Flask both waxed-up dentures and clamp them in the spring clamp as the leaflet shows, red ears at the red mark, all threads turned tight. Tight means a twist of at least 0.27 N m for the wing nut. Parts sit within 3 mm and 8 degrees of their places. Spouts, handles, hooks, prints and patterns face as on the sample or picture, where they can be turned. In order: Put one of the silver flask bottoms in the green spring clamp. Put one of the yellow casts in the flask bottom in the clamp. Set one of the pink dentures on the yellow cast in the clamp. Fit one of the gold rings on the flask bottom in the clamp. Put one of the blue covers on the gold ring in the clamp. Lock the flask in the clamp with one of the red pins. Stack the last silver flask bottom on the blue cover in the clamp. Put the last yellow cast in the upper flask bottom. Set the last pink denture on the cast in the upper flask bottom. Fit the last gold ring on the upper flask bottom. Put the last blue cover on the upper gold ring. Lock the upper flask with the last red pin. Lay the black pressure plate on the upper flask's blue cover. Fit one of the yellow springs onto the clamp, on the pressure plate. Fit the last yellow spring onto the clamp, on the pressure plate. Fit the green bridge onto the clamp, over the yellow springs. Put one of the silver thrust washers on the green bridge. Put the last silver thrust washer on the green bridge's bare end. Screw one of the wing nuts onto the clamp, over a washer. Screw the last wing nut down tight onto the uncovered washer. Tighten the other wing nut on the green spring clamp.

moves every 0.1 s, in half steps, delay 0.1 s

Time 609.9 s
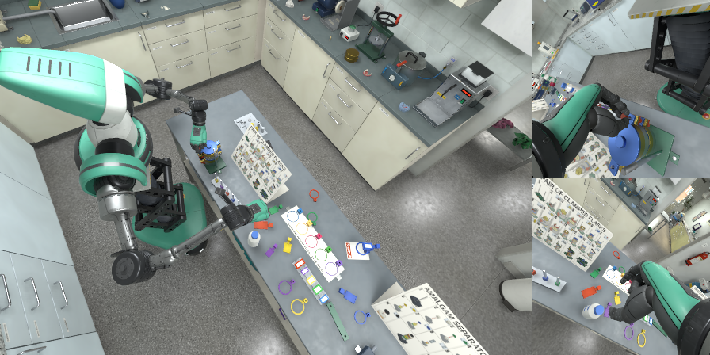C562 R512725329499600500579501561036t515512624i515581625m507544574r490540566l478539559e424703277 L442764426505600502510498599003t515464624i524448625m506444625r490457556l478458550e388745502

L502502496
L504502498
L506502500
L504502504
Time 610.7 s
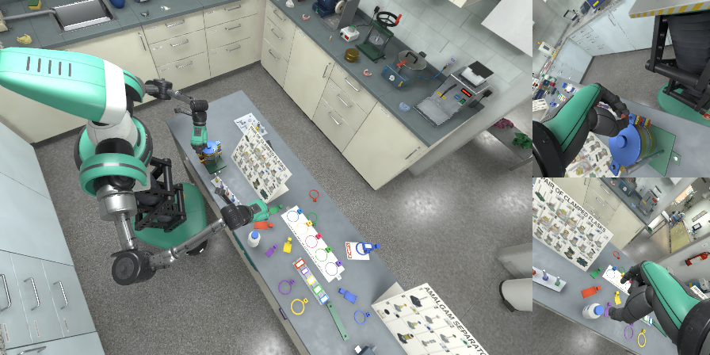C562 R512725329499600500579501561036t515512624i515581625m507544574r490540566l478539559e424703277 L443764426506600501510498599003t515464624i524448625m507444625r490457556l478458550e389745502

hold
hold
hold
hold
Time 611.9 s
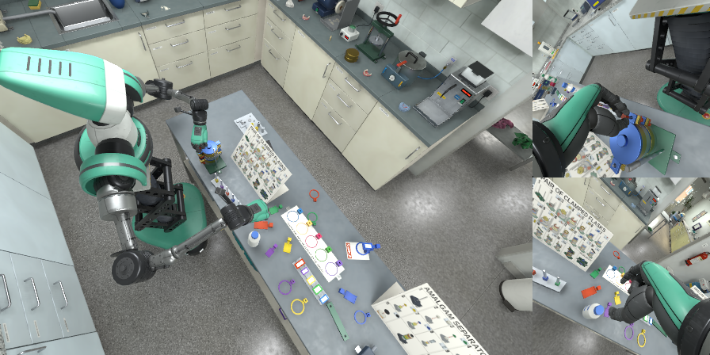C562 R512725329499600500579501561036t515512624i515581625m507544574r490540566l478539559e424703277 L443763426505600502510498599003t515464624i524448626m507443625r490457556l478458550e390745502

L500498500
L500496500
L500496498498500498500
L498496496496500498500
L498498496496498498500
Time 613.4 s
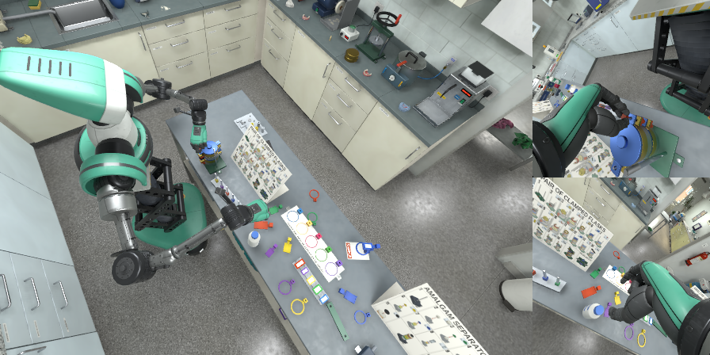C562 R512725329499600500579501561036t515512624i515581625m507544574r490540566l478539559e424703277 L443764426508600498510501600003t515464624i524448626m507444625r490457556l478458550e387745502

L498512502
L500512502
L500512500
L500512500
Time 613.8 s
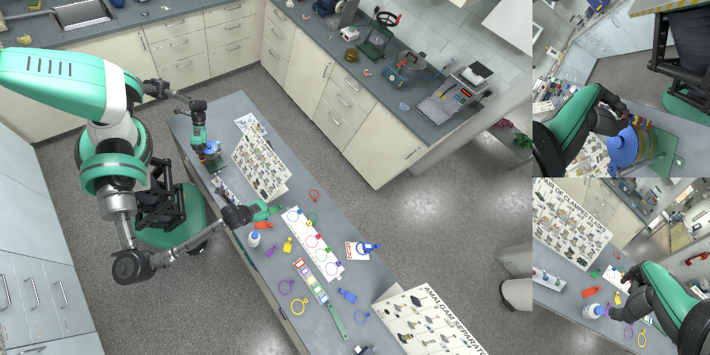C562 R512725329499600500579501561036t515512624i515581625m507544574r490540566l478539559e424703277 L443766426509600497510502599003t515464624i524448626m507444625r490457556l478458550e385746503

hold
hold
Lt501488496m499510495
Lt501489496m499509495
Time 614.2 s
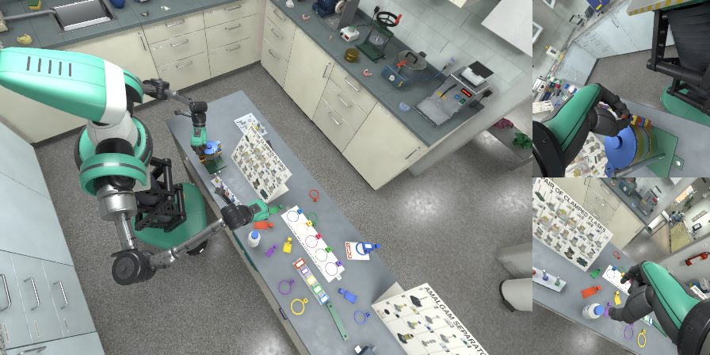C562 R512725329499600500579501561036t515512624i515581625m507544574r490540566l478539559e424703277 L443768426509600497510502599003t515464624i524448625m507444625r490457556l478458550e384746503

hold
hold
Lt500494498i500501499m500505497
Lt500499500i500501500m500501500
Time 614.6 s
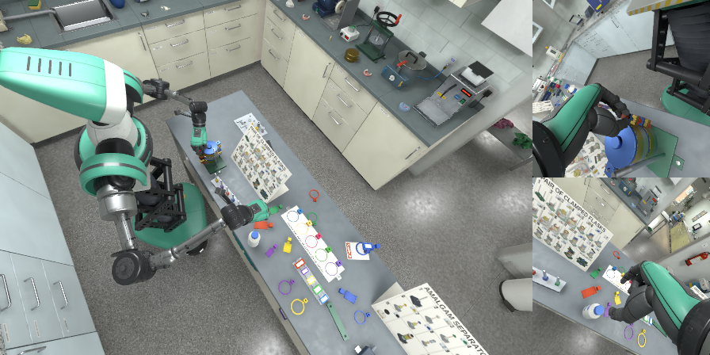C562 R512725329499600500579501561036t515512624i515581625m507544574r490540566l478539559e424703277 L443768426509600497510502599003t515464624i524448626m506444625r490457556l478458550e384746503

Lt500501500i500499500m500499500
Lt500502500i500498500m500499500
Lt500502500i500497500m500498500
Lt500503500i500497500m500497500
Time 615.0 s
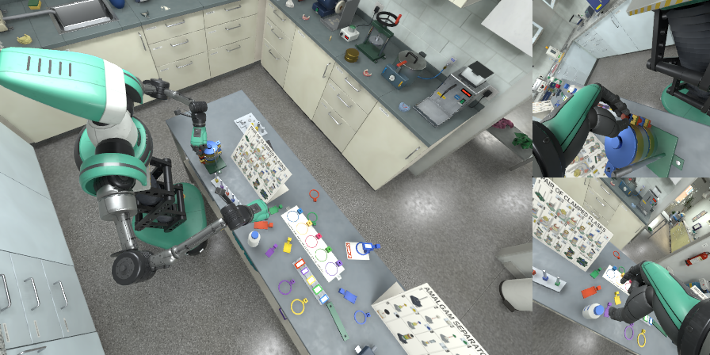C562 R512725329499600500579501561036t515512624i515581625m507544574r490540566l478539559e424703277 L443768426509600497510502599007t515466624i524446625m506442625r490457556l478458550e384746503

Lt500505500i501490500m500494500r500501502l500501501
Lt500504500i500491500r500502506l501502505
Lt500501500i499494500m500498500r500501504l500502504
Lr500503504l501502506
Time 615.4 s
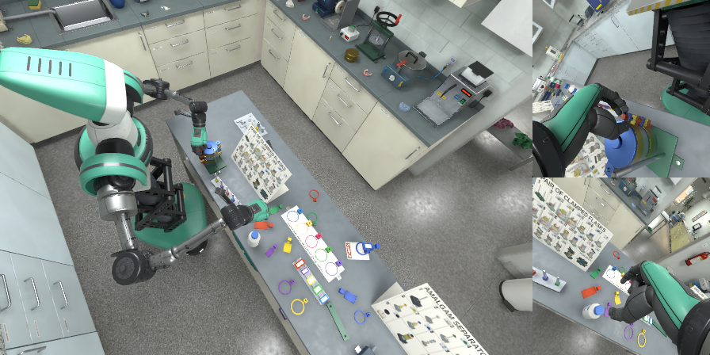C562 R512725329499600500579501561036t515512624i515581625m507544574r490540566l478539559e424703277 L443768426509600497510502599019t515470624i524437625m506436625r490459560l478460554e384746503

Lr500502504
Ll501500504
L500490500l500500502
L500474500500498500500r500500502
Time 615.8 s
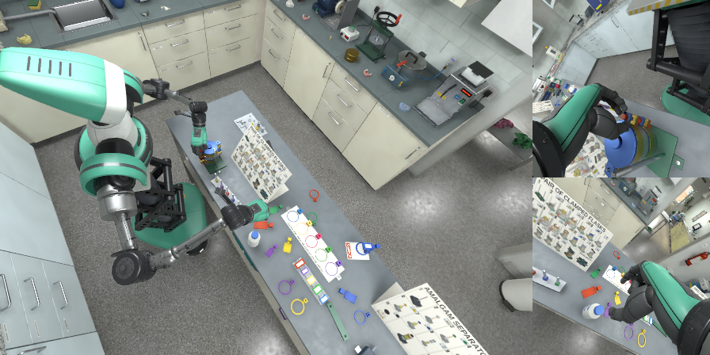C562 R512725329499600500579501561036t515512624i515581625m507544574r490540566l478539559e424703277 L443768426509600497510502599018t515469624i523436625m506437625r490461564l479461558e384746503

L500448500500492500500
L500418500500480502500r500499501
L503400514500466502500r500499501
L509402549500452502500
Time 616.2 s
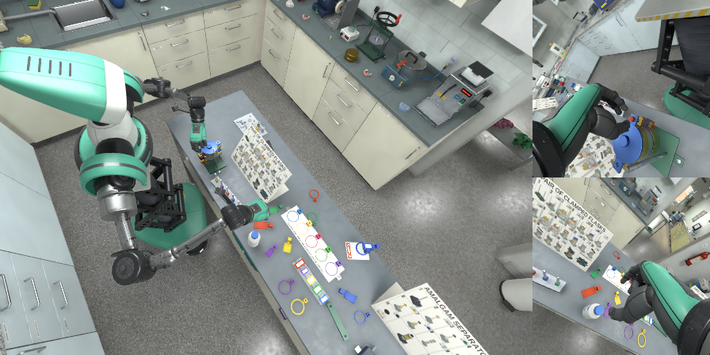C562 R512725329499600500579501561036t515512624i515581625m507544574r490540566l478539559e424703277 L443755426508600498500502600018t515469624i523436625m506437625r490460565l478461559e388742504

L517420583500444504500
L521440608500444504500
L524456620500446504500
L524466624500450504500e436462536
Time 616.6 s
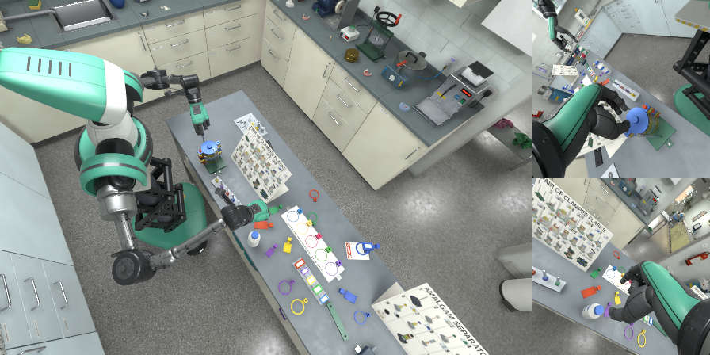C562 R512725329499600500579501561036t515512624i515581625m507544574r490540566l478539559e424703277 L446740444507600500463502593018t515469624i523436625m506437625r490460566l478461559e379733514

L524472626500452504500
L526476626500452502500
L526476626500452502500
L526476628500452502500
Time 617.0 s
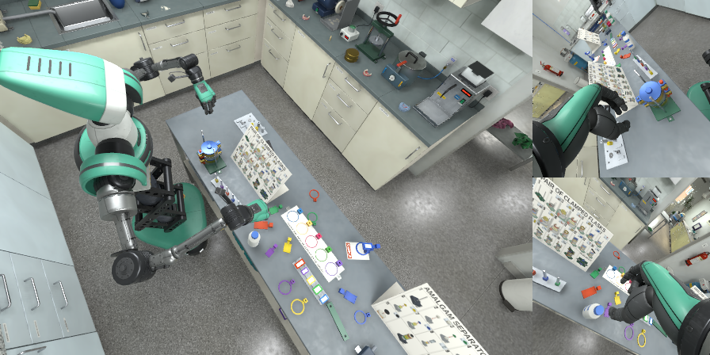C562 R512725329499600500579501561036t515512624i515581625m507544574r490540566l478539559e424703277 L451735467504600501436502577018t515469624i523436625m506437625r490460566l478461559e370727518

L524476628500452504500
L524476626500452502500
L524476624500452502500
L524476620500454502500
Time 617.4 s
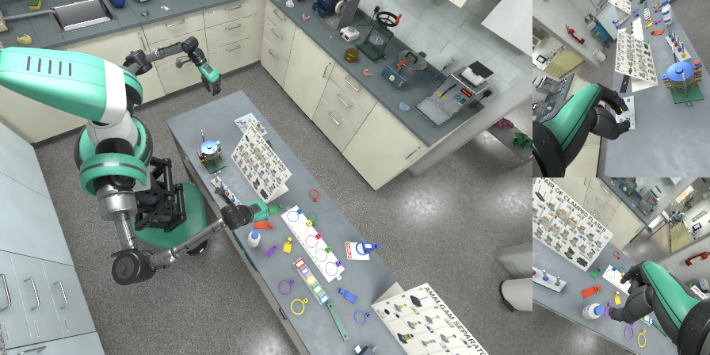C562 R512725329499600500579501561036t515512624i515581625m507544574r490540566l478539559e424703277 L456729496502600501412501547018t515469624i523436625m506437625r490460566l478461559e363720521

L523478608500460502500
L518484589500466502500
L514490567500474500500
L509492547502482500500
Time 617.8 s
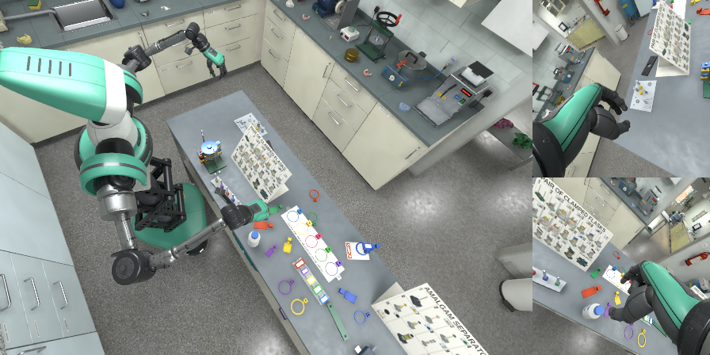C562 R512725329499600500579501561036t515512624i515581625m507544574r490540566l478539559e424703277 L460725515500600500403500524018t515469624i523436625m506437625r490460566l478461559e364716522

L504494526502490500500
hold
L502500502
hold
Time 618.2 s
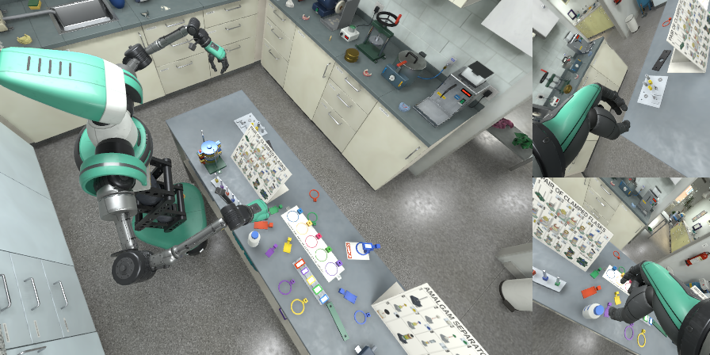C562 R512725329499600500579501561036t515512624i515581625m507544574r490540566l478539559e424703277 L461724522500600500401500515018t515469624i523436625m506437625r490460566l478461559e365715522

L500500500
Ri501501500m500500501
Rt500495501i502507501m499500510
Rt500487501i505513501m498512532
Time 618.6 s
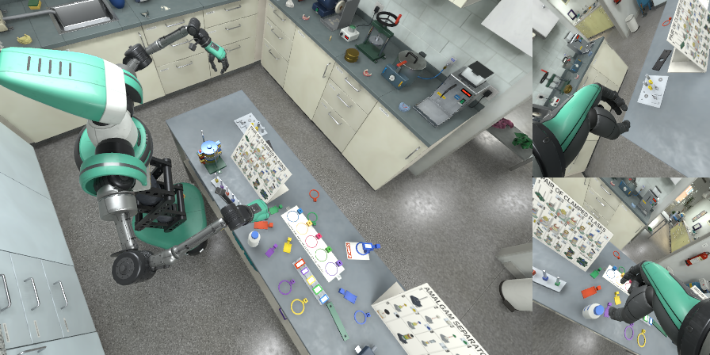C562 R512725329499600500579501561036t515512624i515582625m507544575r490540566l478539559e424703277 L461724522500600500401500515018t515469624i523436625m506437625r490460566l478461559e365715522

Rt500480499i506520499m499541546
Rt500482498i506514499m500554538
Ri504510498m502548518
Rt500495499m501527503
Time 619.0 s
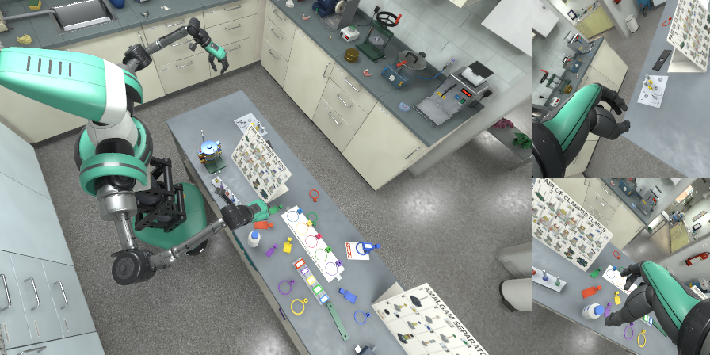C562 R512725329499600500579501561090t515490624i522603625m505588625r490540566l478539559e424703277 L461724522500600500401500515018t515469624i523436625m506437625r490460566l478461559e365715522

hold
Rm500504499
hold
B499501500
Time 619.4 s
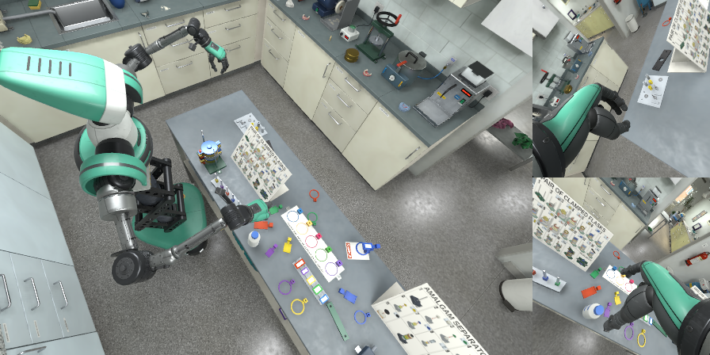C562 R512725329499600500579501561096t515488623i523603625m506606625r490540566l478539559e424703277 L461724522500600500401500515018t515469624i523436625m506437625r490460566l478461559e365715522

B497504498
B494509496
B490515494
B485520492
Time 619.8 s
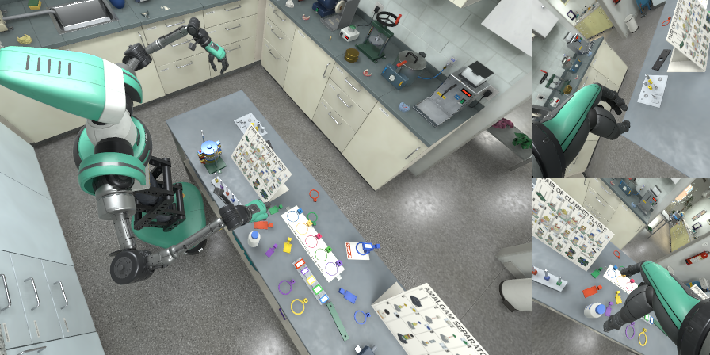C562 R510725329499600500580501560096t515488623i523603625m506606625r490540566l478539559e422703278 L461724522500600501401500516018t515469624i523436625m506437625r490460566l478461559e364715523

B482524489
B479529487
B477533486
B474536485
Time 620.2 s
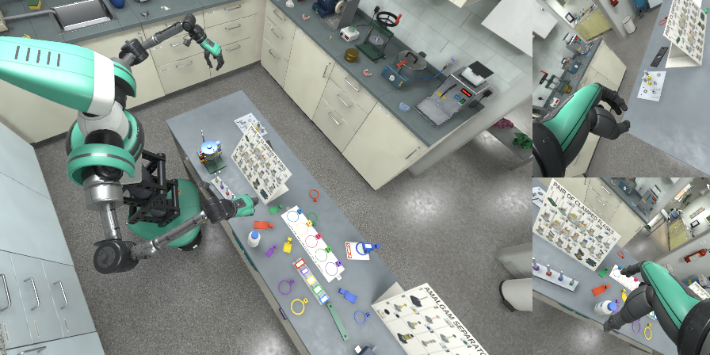C562 R495725334499600500582501557096t515488623i523603625m506606625r490540566l478539559e405703287 L453724529500600500402500519018t515469624i523436625m506437625r490460566l478461559e356715534

B472538484
B471541483
B470543482
B469544481
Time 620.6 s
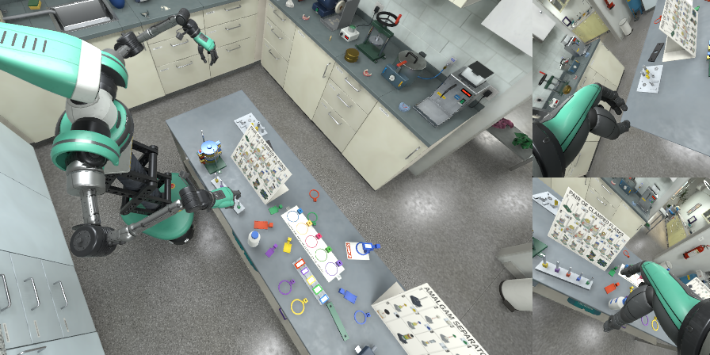C562 R477725342499600500585501553096t515488623i523603625m506606625r490540566l478539559e384703299 L444724539500600500403500524018t515469624i523436625m506437625r490460566l478461559e347715548

B468544481
B469543482
B470542482
B471540483
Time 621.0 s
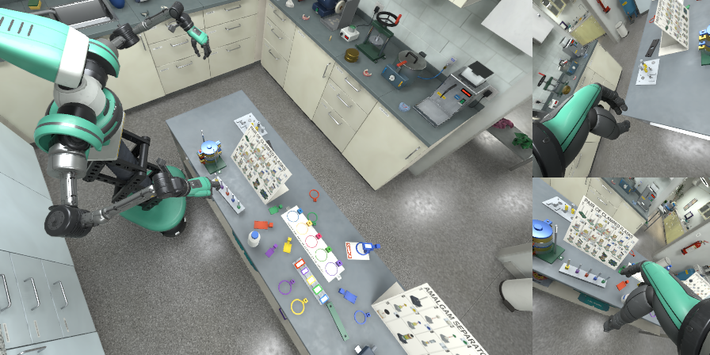C562 R456724351499600500587501549096t515488623i523603625m506606625r490540566l478539559e362703313 L434724549500600500404500529018t515469624i523436625m506437625r490460566l478461559e339715563

B473538484
B475535485
B477532486
B480528488
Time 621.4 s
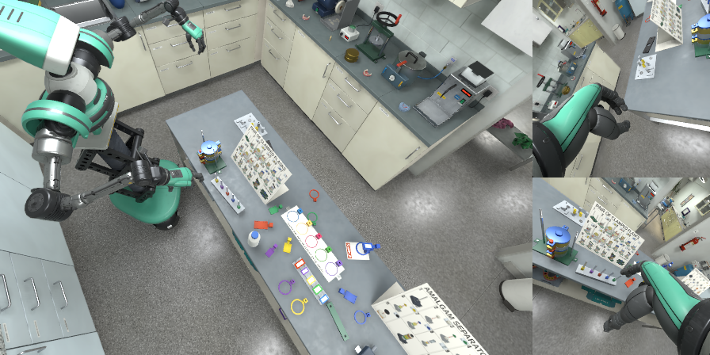C562 R440724359499600500590501545096t515488623i523603625m506606625r490540566l478539559e344703325 L427724558500600500406500534018t515469624i523436625m506437625r490460566l478461559e332715577

B484523490
B487518492
B490513495
B494508497
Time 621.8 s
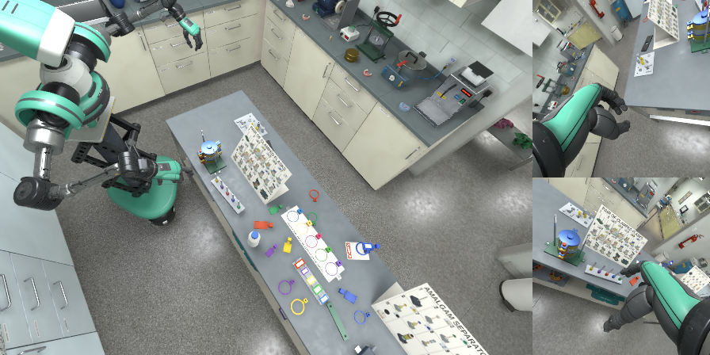C562 R432724364499600500590501543096t515488623i523603625m506606625r490540566l478539559e336703331 L424724563500600500407500536018t515469624i523436625m506437625r490460566l478461559e330715583

hold
B497503498
B492507497
B486512494
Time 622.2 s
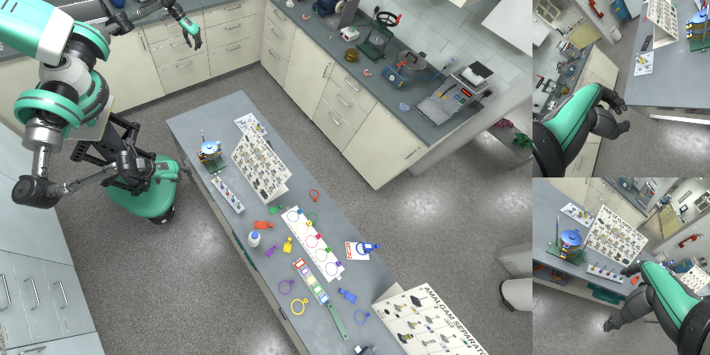C562 R431725364498600500591501542096t515488623i523603625m506606625r490540566l478539559e332703334 L423724563500600501407500536018t515469624i523436625m506437625r490460566l478461559e328715586

B481517491
B476521489
B472525487
B468528486
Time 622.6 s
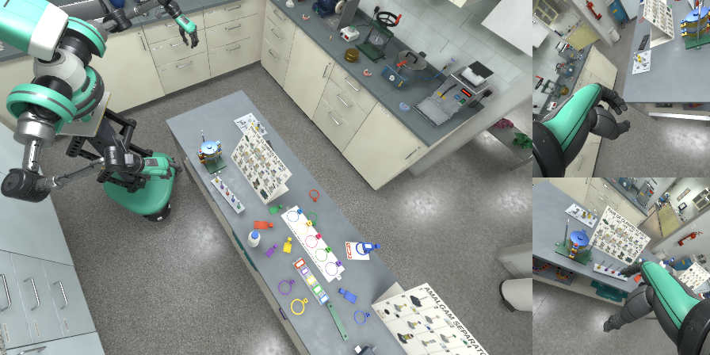C562 R419725369499600500592501540096t515488623i523603625m506606625r490540566l478539559e323703339 L417724568500600500408500539018t515469624i523436625m506437625r490460566l478461559e324715591

B465531484
B463533483
B461535482
B459537481
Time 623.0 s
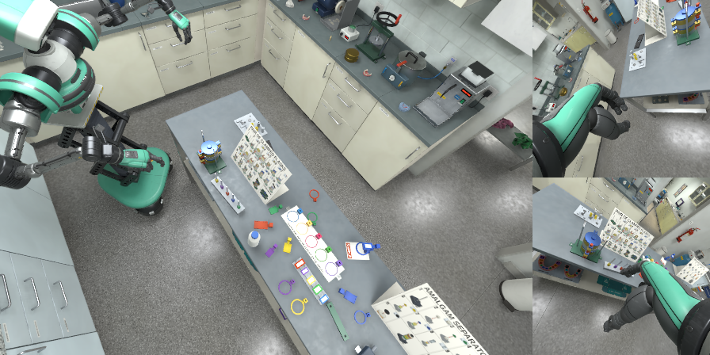C562 R397725377499600500594501535096t515488623i523603625m506606625r490540566l478539559e297703354 L406724576500600500410500544018t515469624i523436625m506437625r490460566l478461559e313715605

B458538480
B458537480
B459536481
B460535482
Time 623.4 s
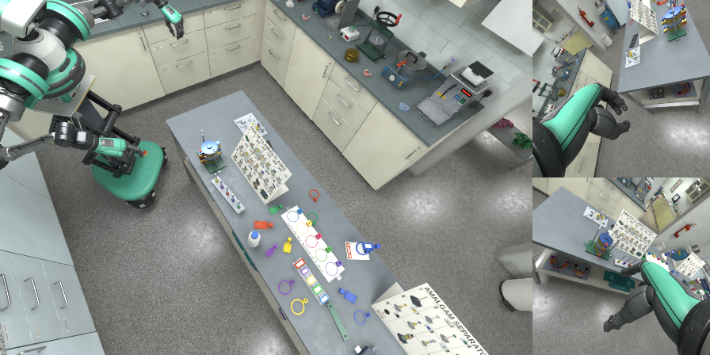C562 R377724386499600500595501530096t515488623i523603625m506606625r490540566l478539559e279703366 L395724585500600500412500548018t515469624i523436625m506437625r490460566l478461559e306715616

B462534483
B465532484
B469529485
B472525487
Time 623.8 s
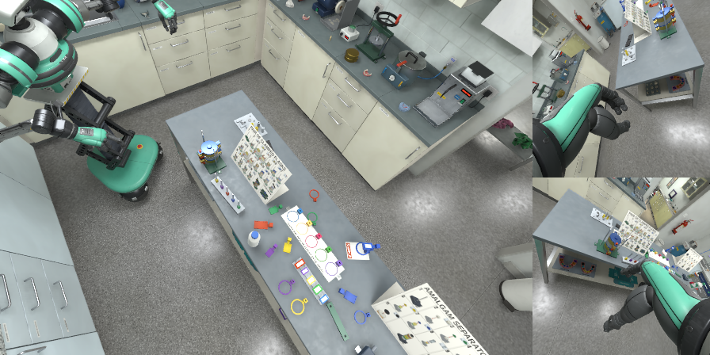C562 R358724397499600500597501525096t515488623i523603625m506606625r490540566l478539559e258703381 L385724594501600500415500552018t515469624i523436625m506437625r490460566l478461559e297715630

B476521489
B480517492
B486512494
B491508496
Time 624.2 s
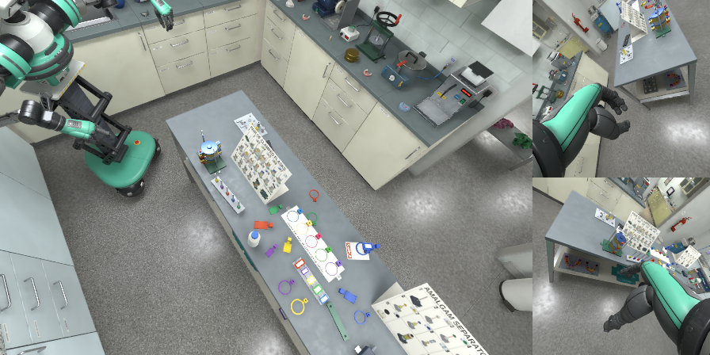C562 R346724403499600500597501522096t515488623i523603625m506606625r490540566l478539559e245703392 L380724600500600500416500555018t515469624i523436625m506437625r490460566l478461559e292715639

hold
B500504497
B504508494
B507516488
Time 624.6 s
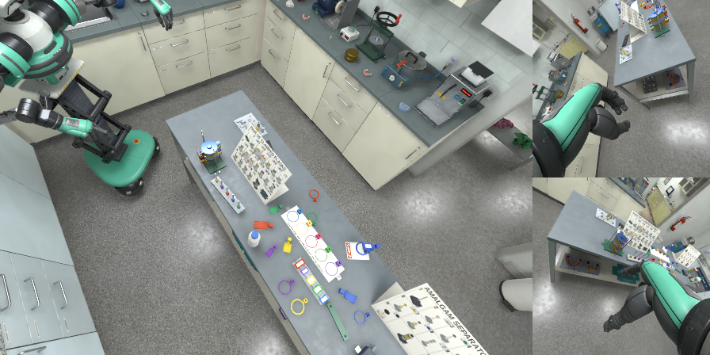C562 R344725404499600500598501521096t515488623i523603625m506606625r490540566l478539559e242703395 L380724600500600500417500555018t515469624i523436625m506437625r490460566l478461559e292715642

B510522484
B512529479
B515535475
B518540470
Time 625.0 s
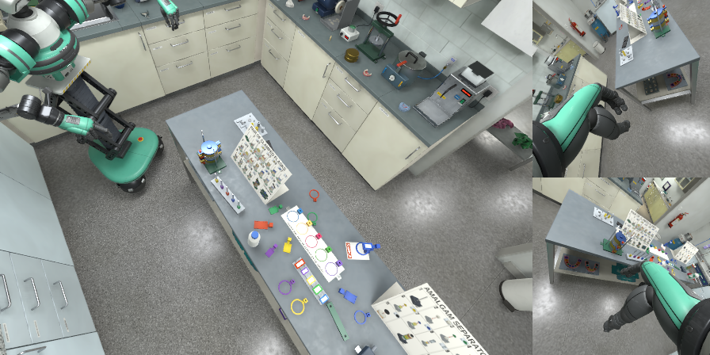C562 R344725408499600500599501517096t515488623i523603625m506606625r490540566l478539559e242703402 L389724603501600500420500560018t515469624i523436625m506437625r490460566l478461559e302715647

B521545466
B523549463
B525554460
B527558457
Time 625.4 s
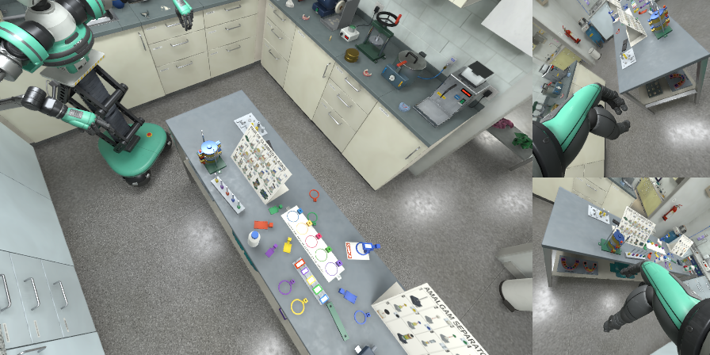C562 R345725416499600501600501507096t515488623i523603625m506606625r490540566l478539559e242703420 L409724605501600500426500567018t515469624i523436625m506437625r490460566l478461559e325715658

B529562454
B530564451
B531566450
B532567449
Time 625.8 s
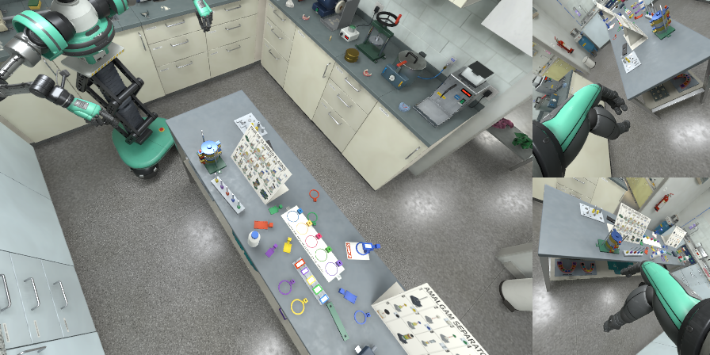C562 R346724427499600501600501493096t515488623i523603625m506606625r490540566l478539559e245703443 L436724605500600500436500577018t515469624i523436625m506437625r490460566l478461559e358715668

B533568449
B533569448
B533569448
B532568449
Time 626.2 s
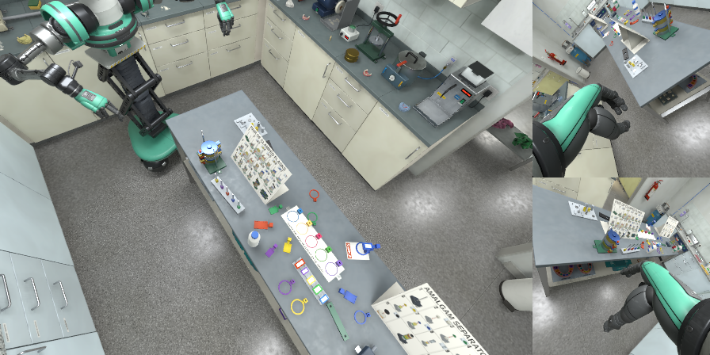C562 R351725440499600501597501477096t515488623i523603625m506606625r490540566l478539559e255703476 L469724601500600500449500586018t515469624i523436625m506437625r490460566l478461559e408715676

B531566450
B530564452
B529561454
B527558457
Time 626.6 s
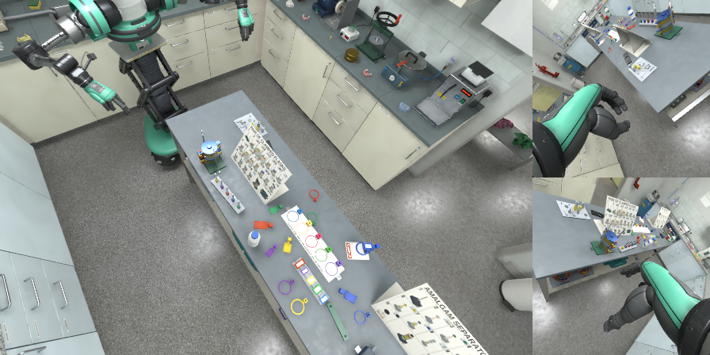C562 R356724450499600501593501463096t515488623i523603625m506606625r490540566l478539559e266703499 L495724593500600500462500593018t515469624i523436625m506437625r490460566l478461559e445715675

B525554459
B523550463
B521545466
B518540470
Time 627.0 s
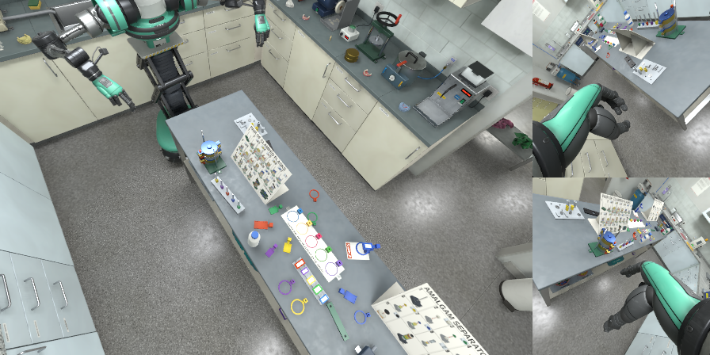C562 R361724456499600501589501454096t515488623i523603625m506606625r490540566l478539559e274703512 L513724585500600500471500596018t515469624i523436625m506437625r490460566l478461559e468715673

B515534474
B512529479
B510522484
B507516489
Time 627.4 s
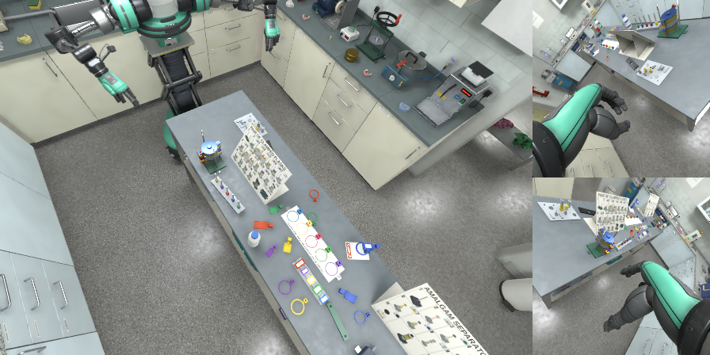C562 R365725461499600501585501448096t515488623i523603625m506606625r490540566l478539559e284703525 L526724577500600500479500598018t515469624i523436625m506437625r490460566l478461559e491715668

B504509493
hold
B499503498
B497506496
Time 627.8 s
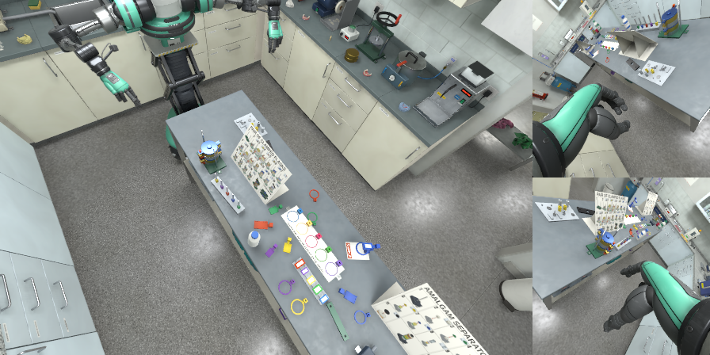C562 R365725461499600501584501447096t515488623i523603625m506606625r490540566l478539559e286703527 L528724576500600500480500598018t515469624i523436625m506437625r490460566l478461559e495715667

B496510493
B495513490
B493518488
B492521485
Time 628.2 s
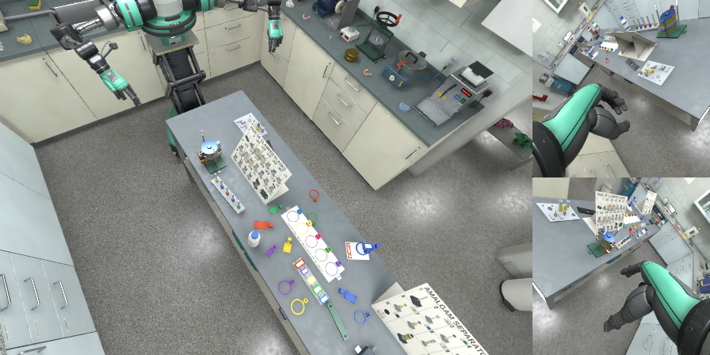C562 R364725466499600501583501444096t515488623i523603625m506606625r490540566l478539559e286703534 L530724576500600500483500598018t515469624i523436625m506437625r490460566l478461559e499715669

B491525483
B489527480
B488531477
B487534475
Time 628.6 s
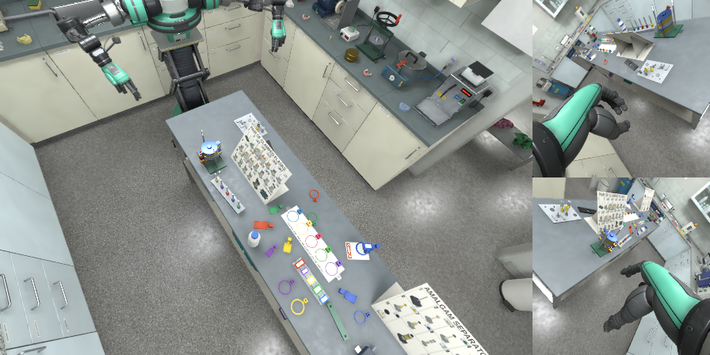C562 R362725476500600501580501440096t515488623i523603625m506606625r490540566l478539559e288703545 L534724578500600500487500599018t515469624i523436625m506437625r490460566l478461559e506715671

B486537474
B485539472
B485542470
B484544468
